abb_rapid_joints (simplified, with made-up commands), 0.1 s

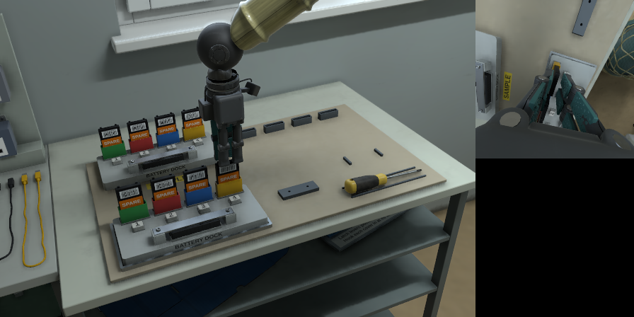R joints 133 12 38 97 138 55 158, 753 -11 139, 0 0 -100, -94 33 0, 17. Torso joints 501. Base. Camera 71 503 667, 66 -52 -54, -64 -76 -5
MoveAbsJ [133.4,11.5,37.8,96.9,137.5,55.4,158.2], v10, fine, tool0;
g_MoveTo 17.4;
Set_torso [500.6];
Set_base [0.0,0.0,0.0];

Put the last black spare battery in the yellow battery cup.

MoveAbsJ [136.7,15.1,37.3,99.3,137.6,57.3,156.8], v300, fine, tool0;
g_MoveTo 57.5;
